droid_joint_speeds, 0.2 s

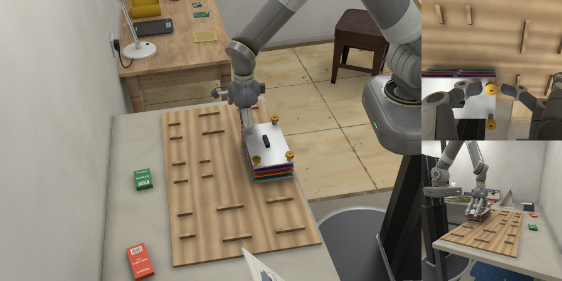R joints -18 31 -31 118 14 44 43, 526 -69 98, 0 0 -100, 11 -99 1, 34, tips 0 -30 158, 30 123 158, 0 28 160, -30 123 158. Torso joints 813. Base. Camera 560 1025 966, 6 -76 -65, -100 -2 -7

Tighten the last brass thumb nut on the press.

[0.00, 0.00, 0.00, 0.00, 0.00, 0.00, 0.00, 0.78, 0.000, 0.000, 0.000, 0.000, 0.006, -0.003, 0.000, 0.000, 0.000, 0.000, 0.000, 0.000, 0.000, 0.000, 0.000, 0.00]
